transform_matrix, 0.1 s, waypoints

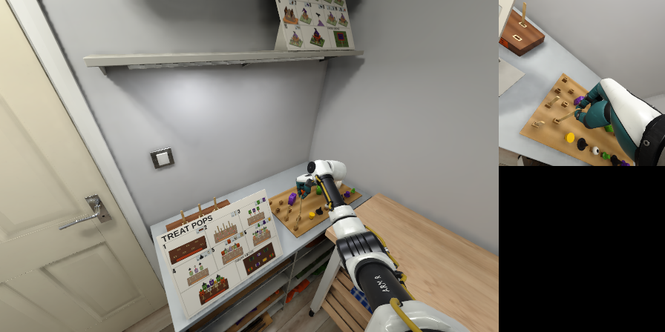R 566 -519 176, 1 -1 -100, 99 16 0, 0, tips 15 38 124, 18 51 126, 7 44 64, -10 41 57, -21 40 52. Base. Head -23 33. Camera 73 -42 759, 77 -33 -55, -40 -92 0
matrix: -0.164 0.986 0.006 0.566 0.986 0.164 -0.006 -0.519 -0.007 0.005 -1.000 0.176; gripper: 0.000; thumb: 0.015 0.038 0.124; index: 0.018 0.051 0.126; middle: 0.007 0.044 0.064; ring: -0.010 0.041 0.057; little: -0.021 0.040 0.052
base: 0.000 0.000 0.000
head: -0.409 0.574

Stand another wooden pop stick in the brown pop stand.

matrix: -0.156 0.988 0.000 0.589 0.988 0.156 0.007 -0.498 0.007 0.001 -1.000 0.192; thumb: 0.016 0.047 0.121; index: 0.019 0.043 0.123; ring: -0.010 0.040 0.057
base: 0.000 0.000 -0.001
